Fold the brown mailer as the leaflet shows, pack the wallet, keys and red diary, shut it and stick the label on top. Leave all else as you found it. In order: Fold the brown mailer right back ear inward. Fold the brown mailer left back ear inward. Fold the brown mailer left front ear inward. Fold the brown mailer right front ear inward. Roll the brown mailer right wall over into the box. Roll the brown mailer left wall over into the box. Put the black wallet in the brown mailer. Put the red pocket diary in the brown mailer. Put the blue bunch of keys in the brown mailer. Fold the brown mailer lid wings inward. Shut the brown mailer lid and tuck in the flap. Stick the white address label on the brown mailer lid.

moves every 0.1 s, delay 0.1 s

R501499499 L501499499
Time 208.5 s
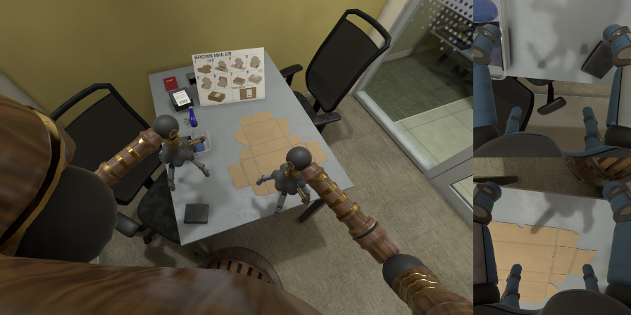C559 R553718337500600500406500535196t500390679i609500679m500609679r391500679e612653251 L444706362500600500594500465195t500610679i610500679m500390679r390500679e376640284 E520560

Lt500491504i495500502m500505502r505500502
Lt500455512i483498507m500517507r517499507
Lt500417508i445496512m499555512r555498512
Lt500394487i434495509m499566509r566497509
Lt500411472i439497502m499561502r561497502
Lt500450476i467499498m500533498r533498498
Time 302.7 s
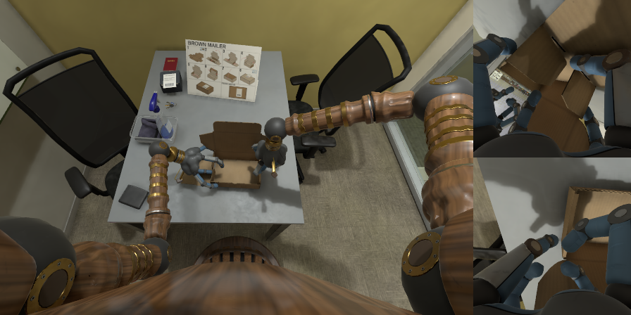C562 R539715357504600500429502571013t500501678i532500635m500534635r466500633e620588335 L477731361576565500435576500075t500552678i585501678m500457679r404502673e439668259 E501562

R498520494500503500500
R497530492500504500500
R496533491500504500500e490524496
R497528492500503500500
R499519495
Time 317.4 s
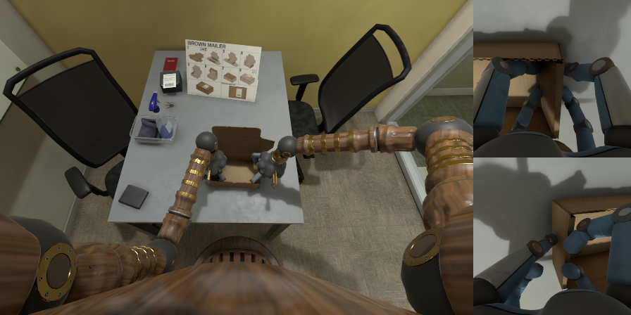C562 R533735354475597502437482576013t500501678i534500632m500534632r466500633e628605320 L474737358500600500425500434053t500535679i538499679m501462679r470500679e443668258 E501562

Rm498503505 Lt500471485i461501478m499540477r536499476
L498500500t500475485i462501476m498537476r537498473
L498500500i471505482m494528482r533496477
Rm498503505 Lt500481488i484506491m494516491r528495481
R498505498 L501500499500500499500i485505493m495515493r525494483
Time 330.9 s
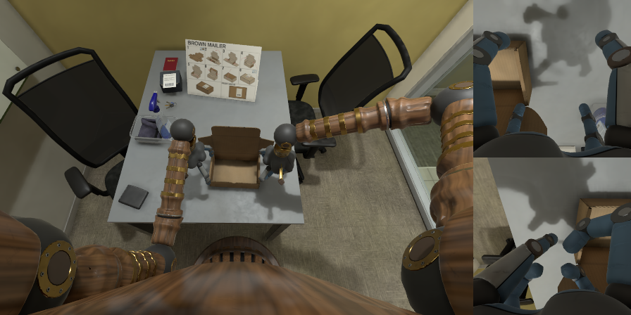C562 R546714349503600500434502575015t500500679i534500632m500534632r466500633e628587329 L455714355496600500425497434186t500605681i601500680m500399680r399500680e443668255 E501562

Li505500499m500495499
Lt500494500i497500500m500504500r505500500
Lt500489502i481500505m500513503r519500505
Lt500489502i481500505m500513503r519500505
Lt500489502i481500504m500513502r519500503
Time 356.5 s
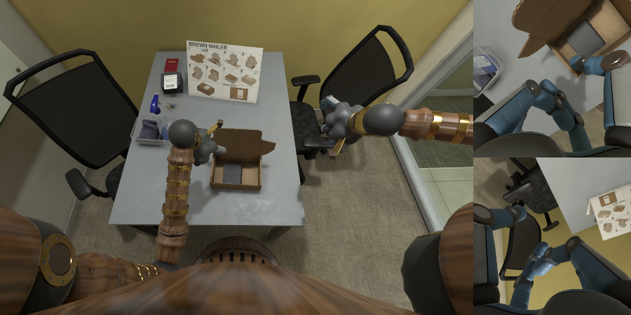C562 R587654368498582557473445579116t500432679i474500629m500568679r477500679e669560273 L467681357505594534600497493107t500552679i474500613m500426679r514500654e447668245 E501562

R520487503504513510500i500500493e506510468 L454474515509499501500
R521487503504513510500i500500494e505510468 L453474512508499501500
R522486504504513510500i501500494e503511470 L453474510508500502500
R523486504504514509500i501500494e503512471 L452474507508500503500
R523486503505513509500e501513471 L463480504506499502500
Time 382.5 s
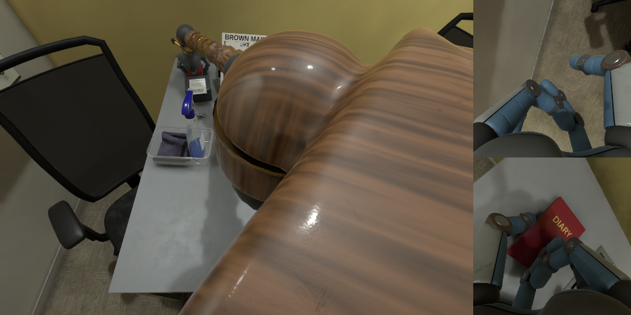C554 R447662521494587550599500512082t500450685i475500613m499552685r514500654e506589398 L352664222452585522545502589107t500552679i474500613m500426679r514500654e463671185 E434554

R502472492t500505500m501495500
R502468491t500506500
R502468491
R501468492e508487504
R501470493m500493499e506486504
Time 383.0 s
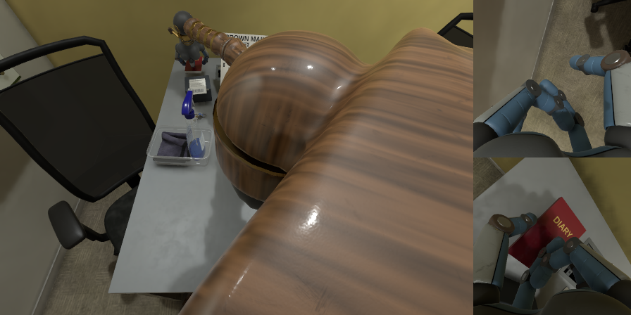C554 R447648517494586550599500512082t500451686i475500613m499553686r514500654e515586399 L352664221452585522545502589107t500552679i474500613m500426679r514500654e463671185 E434554

R501480494
hold
hold
hold
hold
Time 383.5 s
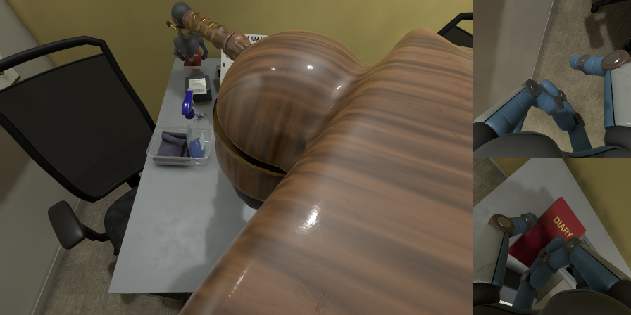C554 R447642516494587550599500512082t500451686i475500613m499553686r514500654e518582400 L352664221452585522545502589107t500552679i474500613m500426679r514500654e463671185 E434554

R500495498 L500498499
R501492499e495493500 L500494499e498494499
R501488499e495488500 L501490499e499489500
R500484498500500500500e495485500 L501486499e500485500
R500482498e495483500 L501483498e499483500
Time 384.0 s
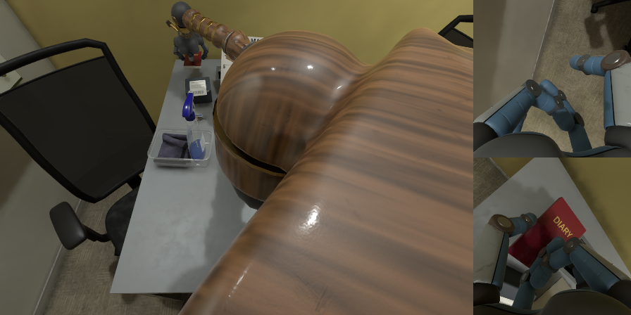C554 R447641516494587550599500512082t500451686i475500613m499553686r514500654e518583400 L352664221452585522545502589107t500552679i474500613m500426679r514500654e462671185 E434554

R501478499e496480500 L500479499e498480500
R501474499e496478500 L500477499e496479500
R501471498e496477500 L501474499e493479499
R500474498e496479500 L501476499e495480500
R501478498e496480500 L500479499e498480500
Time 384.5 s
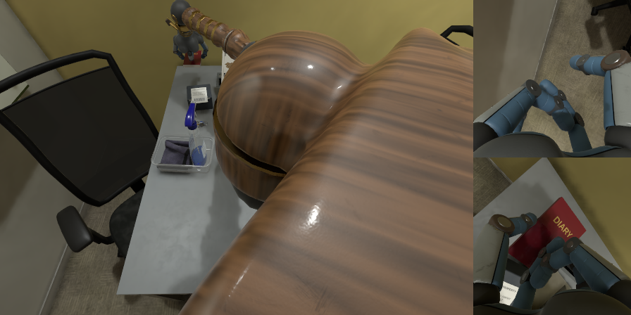C554 R447639516494587550599500512082t500451686i475500613m499553686r514500654e518581400 L352662222452585522545502589107t500552679i474500613m500426679r514500654e461671185 E434554

R500479499e496480500 L500481498e500479500
R500478499e496479500 L501480499e500479500
R500477498e496479500 L501479499e499479500
R501476498e496479500 L500478499e498479500
R501476498e496479500 L500478498e498479500
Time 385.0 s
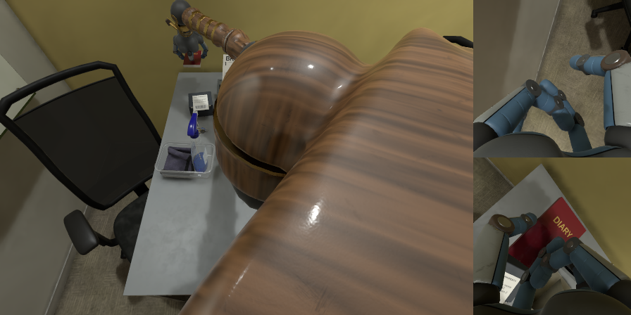C554 R447640516494587550599500512082t500451686i475500613m499553686r514500654e518582400 L352662222452585522545502589107t500552679i474500613m500426679r514500654e461672184 E434554

R501478498e496479500 L500480498e499479500
R501477498e496479500 L501479499e498479500
R501477499e495479500 L501479499e498479500
R500478499e495480500 L501480499e499479500
R500478498e495480500 L500479499e498479500
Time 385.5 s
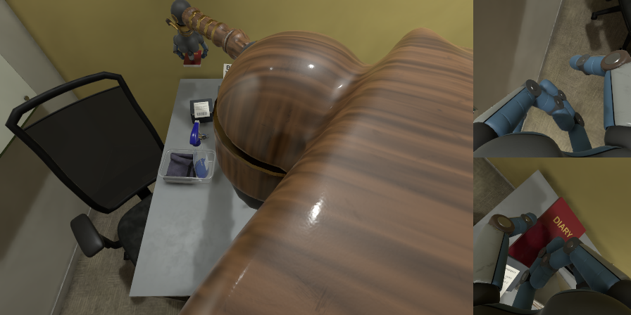C554 R447640516494587549599500512082t500451686i475500613m499553686r514500654e519582400 L352662221452585522545502589107t500552679i474500613m500426679r514500654e461672184 E434554

R500478498e496479500 L500479499e499479500
R501476498e496478500 L500478498e498479500
R501477498e496479500 L501480498e499479500
R501477498e496479500 L501479498e498479500
R501477498e495479500 L501478499e498479500
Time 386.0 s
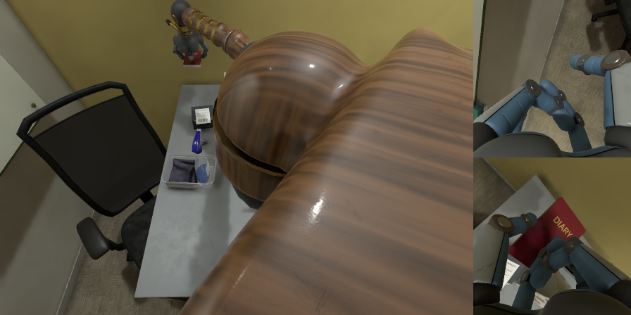C554 R447640516494587549599500512082t500451686i475500613m499553686r514500654e519582400 L352662221452585522545502589107t500552679i474500613m500426679r514500654e461672184 E434554

R501476498e495479500 L500478499e498479500
R500477498e495479500 L500479499e498479500
R500478498e495479500 L500480498e499479500
R501477498e495478500 L501479498e499479500
R501476498e495479500 L501478499e498479500
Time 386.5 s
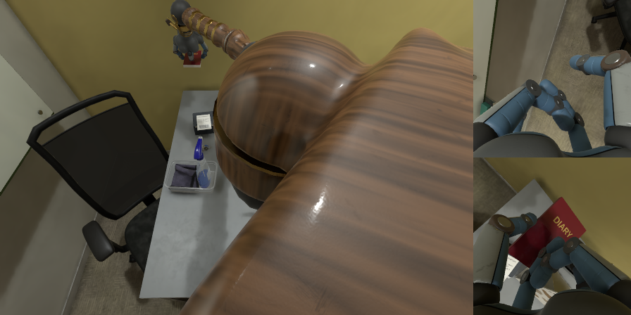C554 R447640516494587549599500512082t500451686i475500613m499553686r514500654e519583400 L352662221452585522545502589107t500552679i474500613m500426679r514500654e461672184 E434554

R501477498e495479500 L501479499e498479501
R500478498e495479500 L500479498e498479501
R501477499e495479500 L500479498e498479500
R501477498e495479500 L501479499e499479500
R501480498e495480500 L501482499e501479500
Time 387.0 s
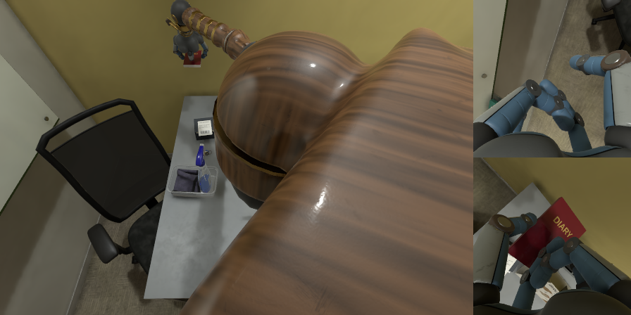C554 R447640516494587549599500512082t500451686i475500613m499553686r514500654e519583400 L352662221452585522545502589107t500552679i474500613m500426679r514500654e461672184 E434554

R501483498e495481500 L501485498e504479500
R500487498e495486500 L501489499e502484500
R500491498e495492500 L500492499e499491500
R501495498
L500498498
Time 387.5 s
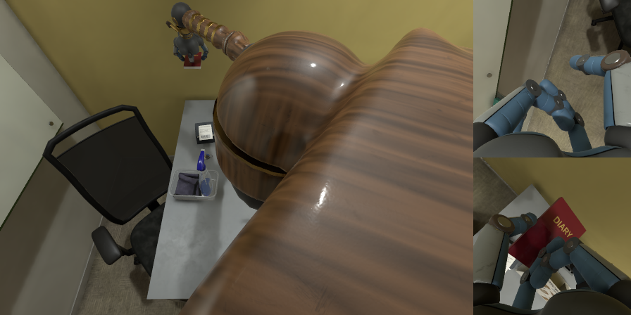C554 R447642516494587549599500512082t500451686i475500613m499553686r514500654e518583400 L352664221452585522545502589107t500552679i474500613m500426679r514500654e463671185 E434554

hold
hold
R482498484501498501500
R464500471502495501500
R455501465502494501500e491508499
R456501466501494501500e489504499
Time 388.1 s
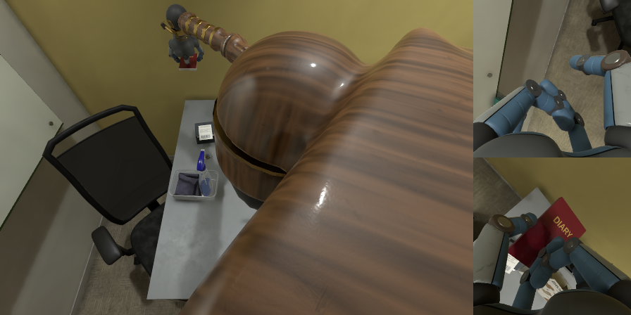C554 R439642510491586550599501515082t500451686i475500613m499553686r514500654e518585399 L352664221452585522545502589107t500552679i474500613m500426679r514500654e463671184 E434554

R457500466501494501500e487505499
R458500467501494502500e486507498
R458501467501494502500e484506498
R457501467501494501500e481505497
R458501465501495501500e481506497
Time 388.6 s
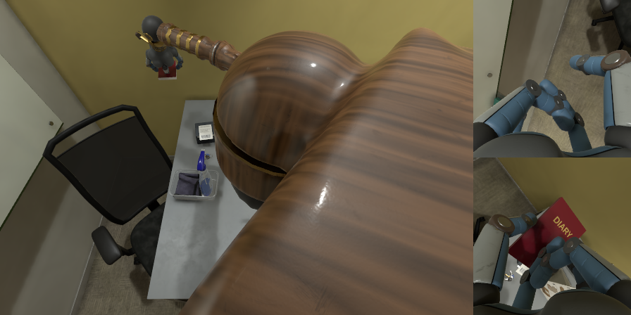C554 R415643493484584551597503526082t500451686i475500613m499553686r514500654e514588399 L352664221452585522545502589107t500552679i474500613m500426679r514500654e463671185 E434554

R459500463501494502500e482507497
R463501461501494502500e485506497
R466502459501494501500e486505497
R469503456500494501500e486507497
R470503455500494501500e487508496
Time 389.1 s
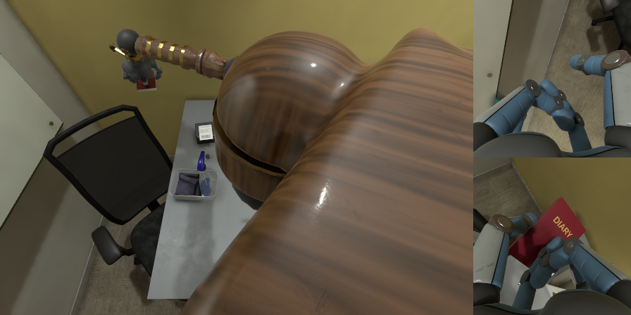C554 R393645474477583551593504536082t500451686i475500613m499553686r514500654e506591397 L352664221452585522545502589107t500552679i474500613m500426679r514500654e463671185 E434554

R471503454500494501500e485508496
R471503454499494500500e484507495
R471503454499494500500e483506495
R471503454500494501500e482506495
R472503454500494501500e482506494
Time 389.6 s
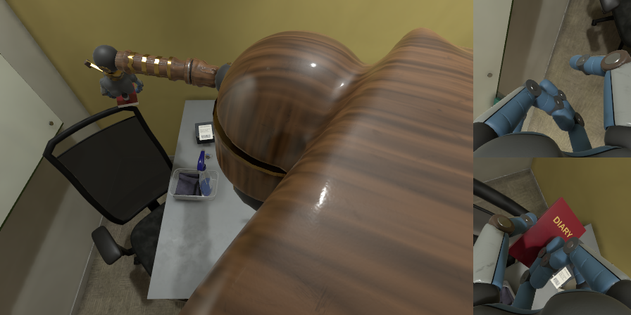C554 R376648450470583548589505546082t500451686i475500613m499553686r514500654e499595395 L352664221452585522545502589107t500552679i474500613m500426679r514500654e463671185 E434554

R472503453499494501500e480505494
R475502453499493501500e481505494
R477502451500493501500e481507493
R480501450500494501500e484506493
R483502447499494501500e485507493
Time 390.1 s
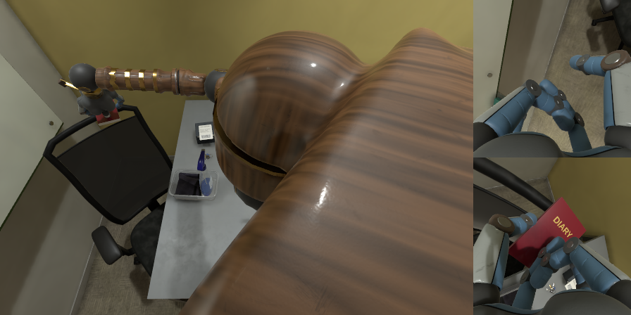C554 R361650425464582544582506556082t500451686i475500613m499553686r514500654e491598392 L352664222452585522545502589107t500552679i474500613m500426679r514500654e463671185 E434554

R486501447499493501500e485507493
R487501447500493501500e485509492
R487501448500493501500e484521485
R486502447499493501500
R486501447499494501500e481523481
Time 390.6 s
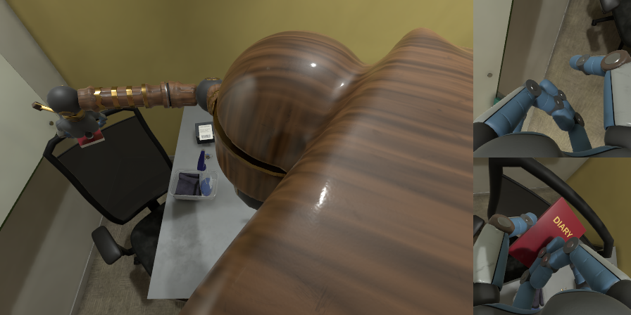C554 R352652396457582538575508566082t500451686i475500613m499553686r514500654e484605388 L352664222452585522545502589107t500552679i474500613m500426679r514500654e463671185 E434554

R487500447500494501500e480522480
R488501446500493501500e481517482
R490501446500493501500e482518480
R495500446500493501500e485522478
R499500445499493501500e487517482
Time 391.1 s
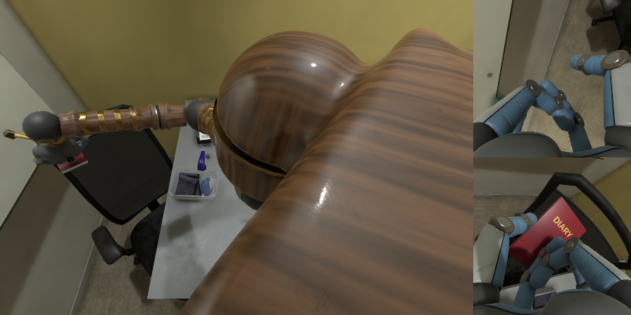C554 R344653368452582532566510575082t500451686i475500613m499553686r514500654e475616378 L352664222452585522545502589107t500552679i474500613m500426679r514500654e464671185 E434554

R502499445499493501500e489513485
R503499446499493501500e490521477
R504499446499493501500
R505499446499493501500
R505499446500492501500e487506486
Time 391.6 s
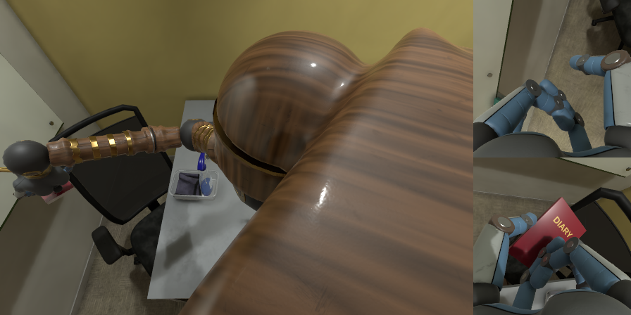C554 R344653338447581524555512583082t500451686i475500613m499553686r514500654e470627367 L352664222452585522545502589107t500552679i474500613m500426679r514500654e463671185 E434554

R505499445500492501500e485503487
R508499447499493500500e486503487
R511501447499493499500e487504486
R517501449499492499500e490505487
R522502451499492498500e492505488
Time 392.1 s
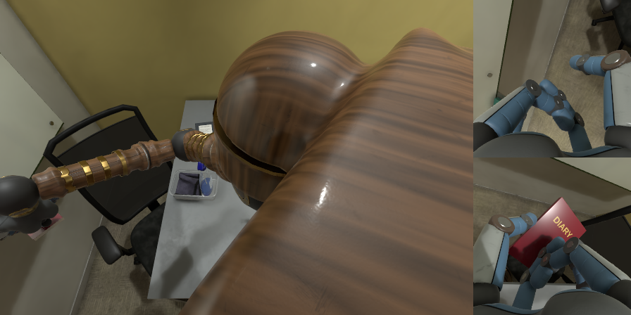C554 R348653309444581515543513589082t500451686i475500613m499553686r514500654e464630360 L352664222452585522545502589107t500552679i474500613m500426679r514500654e464671185 E434554

R527503454499492496500e493505488
R529504455499493496500e493506487
R530504455499493496500e492506486
R531504455500492495500e491505485
R531504456500492495500e491505484
